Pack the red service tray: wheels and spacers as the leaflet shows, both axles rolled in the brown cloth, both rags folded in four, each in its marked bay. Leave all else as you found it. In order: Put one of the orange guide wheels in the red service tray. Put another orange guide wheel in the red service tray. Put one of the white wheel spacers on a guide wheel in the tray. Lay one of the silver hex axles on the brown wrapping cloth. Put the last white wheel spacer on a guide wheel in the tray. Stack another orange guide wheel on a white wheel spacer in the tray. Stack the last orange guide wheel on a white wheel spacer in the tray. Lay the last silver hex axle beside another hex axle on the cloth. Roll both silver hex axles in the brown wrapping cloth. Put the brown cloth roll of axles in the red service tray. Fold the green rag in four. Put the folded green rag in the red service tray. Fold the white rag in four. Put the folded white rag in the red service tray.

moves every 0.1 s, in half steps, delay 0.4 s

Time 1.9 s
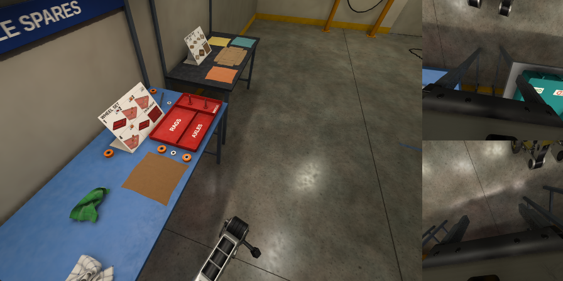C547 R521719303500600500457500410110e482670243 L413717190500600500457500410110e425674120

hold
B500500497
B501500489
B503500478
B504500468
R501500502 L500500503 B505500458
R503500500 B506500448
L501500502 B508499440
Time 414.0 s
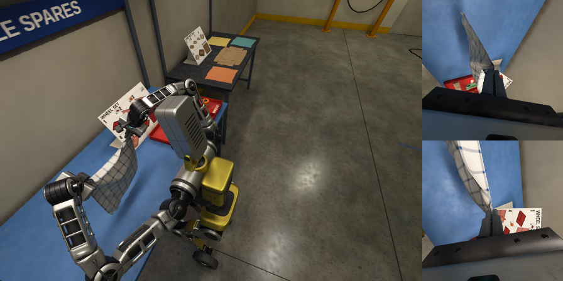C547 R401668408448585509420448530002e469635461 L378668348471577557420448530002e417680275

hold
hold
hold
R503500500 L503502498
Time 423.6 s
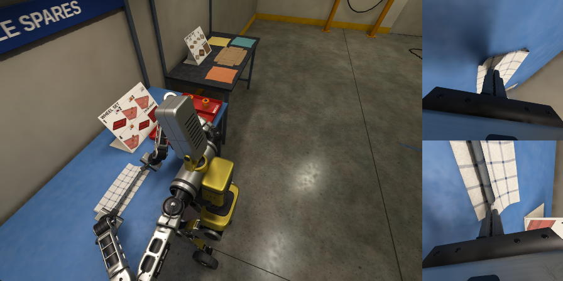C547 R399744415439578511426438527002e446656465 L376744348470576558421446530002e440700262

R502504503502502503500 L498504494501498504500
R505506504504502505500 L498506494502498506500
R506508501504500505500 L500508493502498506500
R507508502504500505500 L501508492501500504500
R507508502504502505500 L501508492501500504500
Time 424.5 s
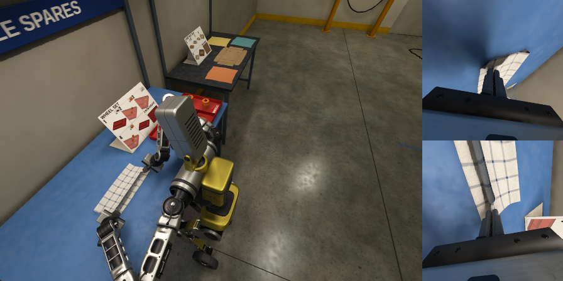C547 R400746415436576513429435526002e444657463 L377746347466573559424442528002e443700261

R501500504
hold
R501500504503502500511 L496500495498500501511
R505498504 L498502491
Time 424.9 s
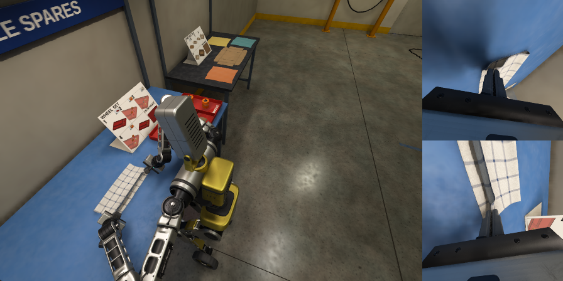C547 R401747415434574513431433526002e443658461 L377747347465572560425440527002e445700260

R510498500502502499500 L503500488
R515498496502502499500 L508500484
R521500494 L511498481499500498500
R521498494 L512496483
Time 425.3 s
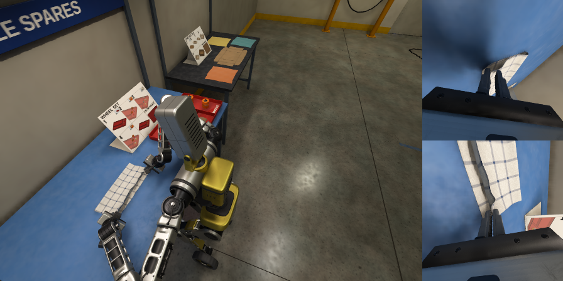C547 R402747416433573514431432525013e443658461 L377747346465572559425440528013e445700260

R518494494500500497500 L512494486498500497500
R514488495498500494500 L509490488496498495500
R508482497497500492500 L504484492492496493500
R504480499495500491500 L502480496492496493500
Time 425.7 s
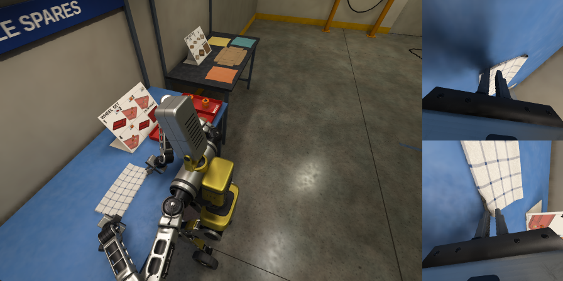C547 R405746415434574515431433526013e443657460 L379746343465573559424441528013e449701260

R503478500497500490500 L502478499492498493500
R502478499497500490500 L502478499491498492500
R502478499495500491500e521482514 L500478497491498492500
R502478499494500489500 L500478497492498493500
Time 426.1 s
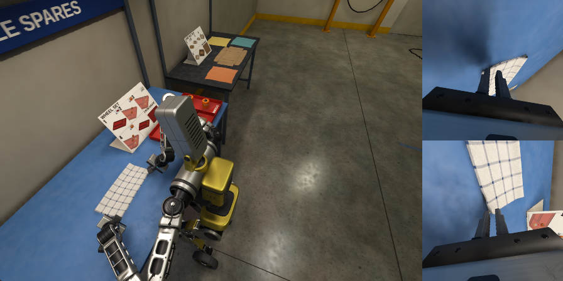C547 R408743414437577514428436527013e445655461 L381744341467576555422445529013e451701259

R502476499497500490500 L502478499492496493500
R502482499497500492500 L500482500495498494500
R500488500498500494500 L500488500496498495500
hold
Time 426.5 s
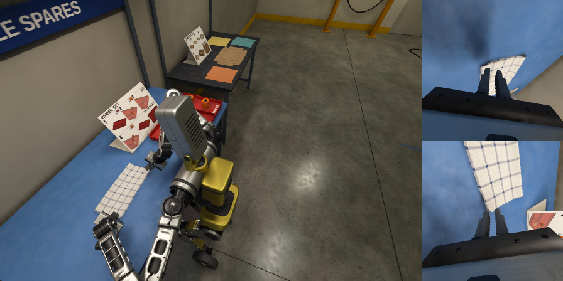C547 R408739414443582512423443528013e449652465 L381739340470581550418451531013e447700260

L500498500
hold
hold
R495498504498508497522 L503498508496506501523
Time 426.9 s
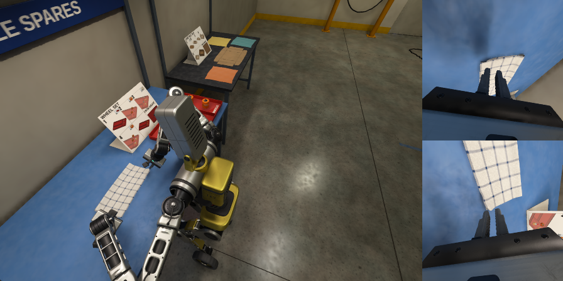C547 R409735414448585510420448529013e452650467 L381735340473584546416456531013e444699261

R489496506494516495500 L505498516491512502500
R480496507490522490500 L507496525486518501500
R477496510487526487500 L510496530483522501500
R476494511487528487500 L510494533481524502500
R475494510487528487500 L510494533481524502500
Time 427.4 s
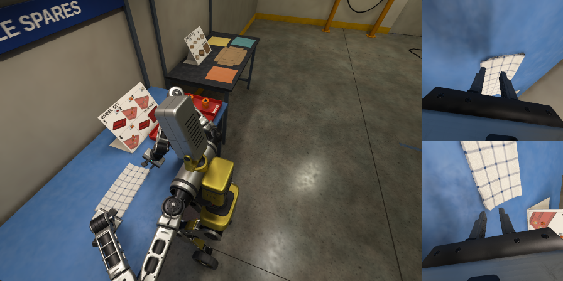C547 R408735414450586511420449533035e452650468 L382735341474585545417456534036e442699261

R473494511487530487500 L510494533482522503500
R473494511487530487500 L510494533482522503500
R475492510489528489500 L510494533481524502500
R476494511490528487500 L510496533481524502500
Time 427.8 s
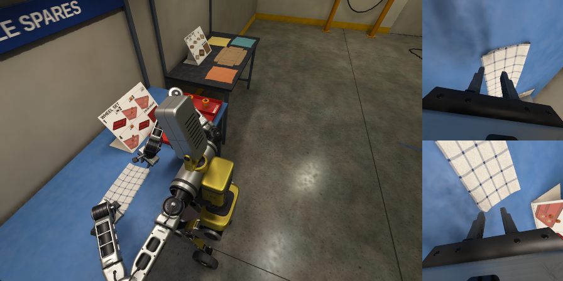C547 R403734416460591512425460553035e451653469 L384734348479590537425461553036e432697264

R476494511489528486500 L510496533481524502500e449476539
R475494510487530487500e490510497 L509494531481522502500
R475494510487530487500e489510496 L510492533482522503500
R475494510489528489500e489512496 L512496531481524502500
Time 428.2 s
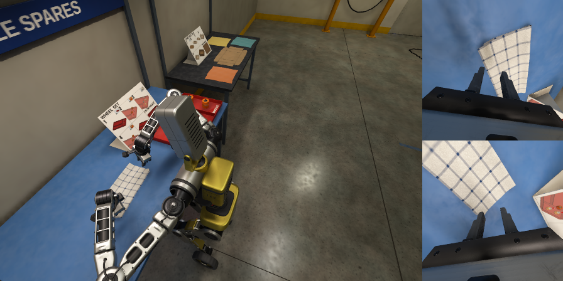C547 R397732418472595511436473572035e449656470 L386733355483595527436468570036e419694271

R476498511489528489500 L510496533481524502500
R476498511490530487500 L511494534481524502500
R477502510493530488500 L513496540484526502500
R479506506496530488500 L514500547487528500500
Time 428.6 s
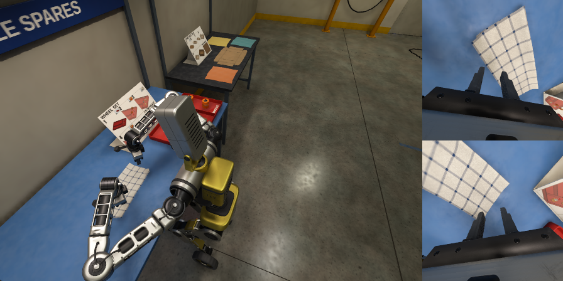C547 R392731420485599507451487586035e446659470 L388731362485598517451478584036e408689281

R479508506496532488500 L517504555490528497500
R478508507496532488500 L516506561494528495500
R478506507496532488500 L518508562494530495500
R479508506496530488500 L519508561494530495500
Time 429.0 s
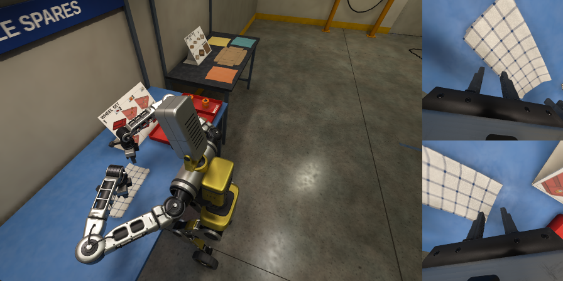C547 R386731423495600503471496596035e443663468 L391731370486599506468490594036e399684293

R478508507496530488500 L519506561494528495500
R479508509497532487500 L518506562495528494500
R478508507497532487500 L518508562496530495500
R479508506496530488500 L518508562495530496500
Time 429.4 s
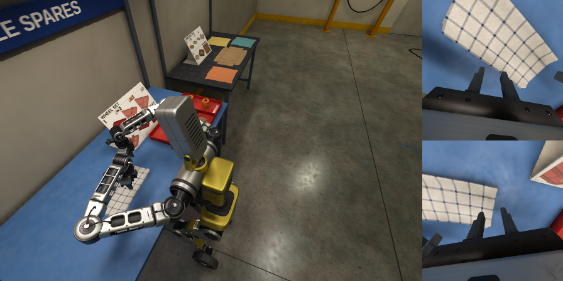C547 R382732424505600499495501600035e439667464 L394732383491600502490497599036e392682308

R479508506496530488500 L518508562494530495500
R482510506496528488500 L518510562494528495500
R490520503498516494500 L516520561496524495500
R498530501 L516528556498520497500
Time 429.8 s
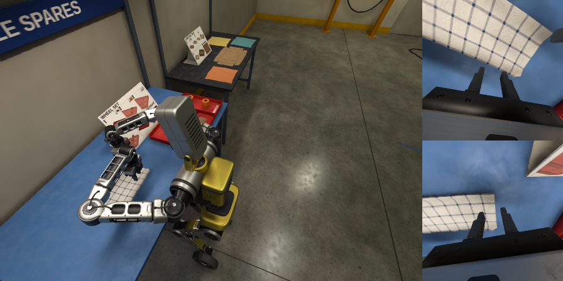C547 R377734425514599494519503598035e435672459 L398734397495600499512501599036e388682324

R500530500 L512532541499512498500
R500524500500500500500 L507530525
R502514499 L501518512
hold
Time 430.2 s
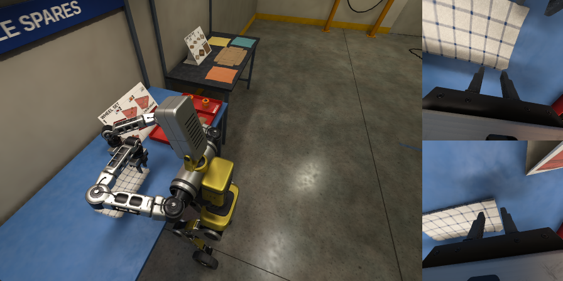C547 R374738426519598489535503594035e432678455 L402737410498600496532505595036e387683340

hold
hold
R500504500 L499506498500500500503
R500510500 L499512498
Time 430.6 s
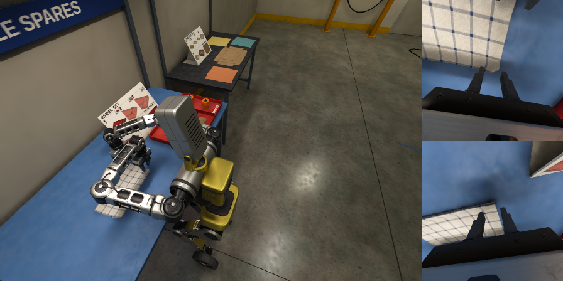C547 R374742426519598489535503594035e431680456 L403742415499600495535505594036e388686347

R499518498 L497518500
R499522498 L498520501
R499522498 L498522501
R500520500 L498524501
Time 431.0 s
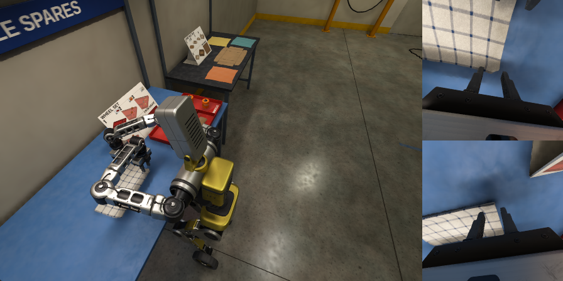C547 R374743426519598489535503594035e431680456 L403743415499600495535505594039e388686347

R502518499 L497518500
R502512499 L498512501
R499506498 L500506500501498502500
L500502500
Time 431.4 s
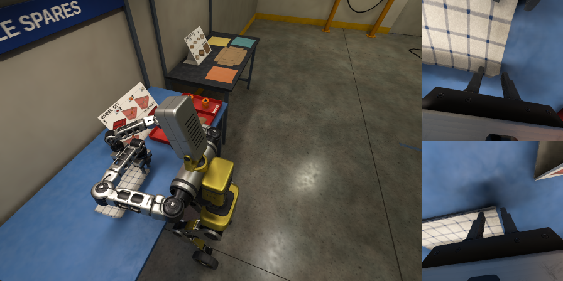C547 R374747426519598489535503594035e431683456 L403747415499600495535505594039e388689347

R500500500
hold
R500500500
R502504499 L500504500
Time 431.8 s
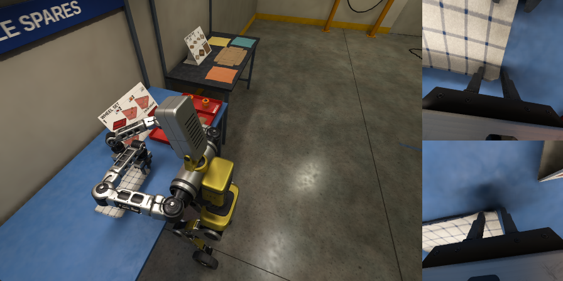C547 R374749426519598489535503594035e430684456 L403750415498600495534505594039e387690347

R502508499 L500510500
R503510500 L500510500
R502508499 L500508500
R502506499 L500506500
hold
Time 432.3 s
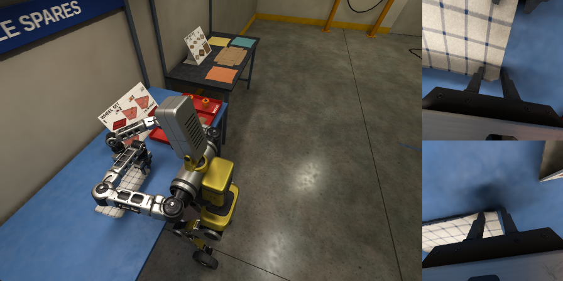C547 R374750426519598489535503594035e430684456 L402750415498600496534505594039e387690347

R502508499
L500508500
hold
hold
R500506497499500498497 L500506497499500498497
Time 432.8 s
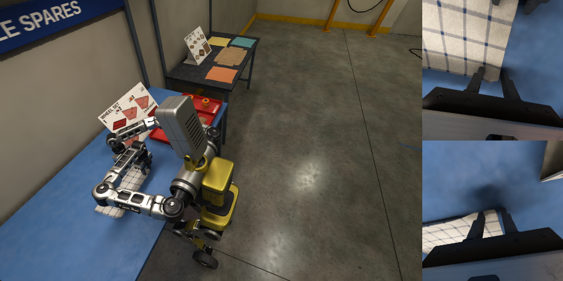C547 R374751426519598490535503594035e430684456 L402751415498600496534505594039e387691347

R498506494499500498496 L498506494497500500496
R498504491497500500500 L497504492
R497504490497500500497 L494504489498500501497
R496504488 L496504488
R496504488496498501497 L496504488496500501497
R497504487 L496504488
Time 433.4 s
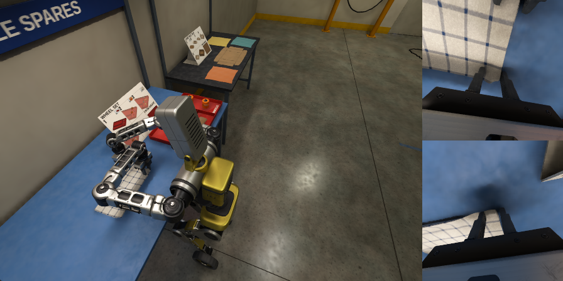C547 R374751425519598489535504594032e430685456 L402751415498600495534506594035e387691347

R497504487496500501497 L494504489496500501497
R497504487
R498504491498500501497 L497506492498500501497
hold
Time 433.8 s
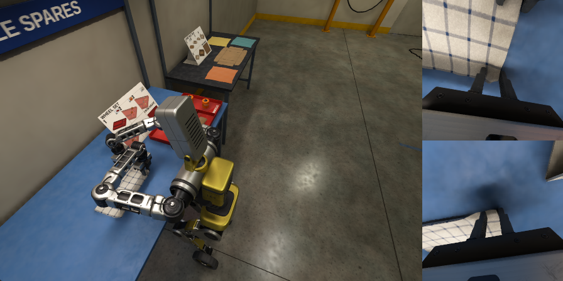C547 R374751424519597488535505594026e430685455 L402751413497600493534507594030e387691346

R499506496499500498497 L496506495498500501497
hold
R499504496498498501497 L498506497497500500497
hold
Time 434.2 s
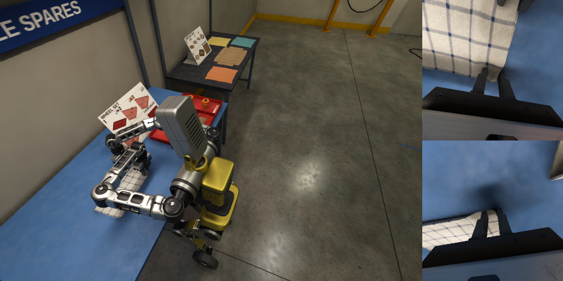C547 R373751423518598487535506593021e430685455 L401751412497600493534508594025e387690346

R500504497499500498497 L499506498500500500497
hold
R499504498500500500497 L499506498500500500497
R500504500
